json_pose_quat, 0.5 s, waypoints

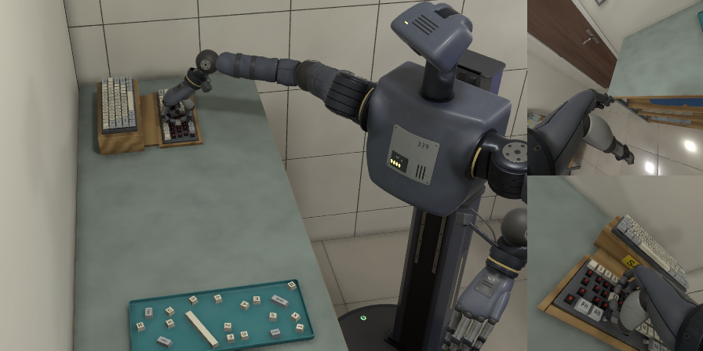R 150 -802 20, 0 0 -100, 80 -59 0, 4, tips 18 33 107, 19 59 108, 6 45 63, -10 42 56, -22 42 51. L 460 351 223, 0 0 -100, -100 0 0, 96, tips 15 12 123, 21 -106 124, 4 -106 125, -13 -107 122, -28 -104 102. Base. Camera 1396 694 1284, -59 -54 -61, -68 74 1
{"right": {"position": [0.150, -0.802, 0.020], "rotation": [0.000, -0.893, -0.450, -0.001], "gripper": 0.004, "thumb": [0.018, 0.033, 0.107], "index": [0.019, 0.059, 0.108], "middle": [0.006, 0.045, 0.063], "ring": [-0.010, 0.042, 0.056], "little": [-0.022, 0.042, 0.051]}, "left": {"position": [0.460, 0.351, 0.223], "rotation": [0.000, 0.707, -0.707, 0.000], "gripper": 0.096, "thumb": [0.015, 0.012, 0.123], "index": [0.021, -0.106, 0.124], "middle": [0.004, -0.106, 0.125], "ring": [-0.013, -0.107, 0.122], "little": [-0.028, -0.104, 0.102]}, "base": [0.000, 0.000, 0.000]}

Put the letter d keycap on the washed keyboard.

{"right": {"position": [0.150, -0.802, 0.021], "gripper": 0.006, "thumb": [0.018, 0.031, 0.107], "index": [0.018, 0.061, 0.108], "middle": [0.006, 0.045, 0.068], "ring": [-0.010, 0.040, 0.061], "little": [-0.021, 0.040, 0.054]}}
